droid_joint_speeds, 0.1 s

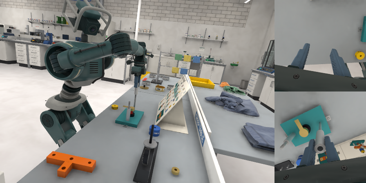R joints 112 5 -97 96 -69 83 -80, 364 64 201, 0 0 -100, 18 98 0, 21. L joints 134 84 -110 129 -77 97 31, 336 329 234, 16 -5 -99, -25 -97 0, 48. Torso joints 351. Base. Camera 571 -902 448, -19 94 -28, 97 23 11

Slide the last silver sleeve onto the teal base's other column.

[-0.04, -0.01, -0.03, 0.02, -0.05, -0.04, 0.02, 0.89, 0.00, 0.00, 0.00, 0.00, 0.00, 0.00, 0.00, 0.57, 0.000, 0.000, 0.000, 0.00]
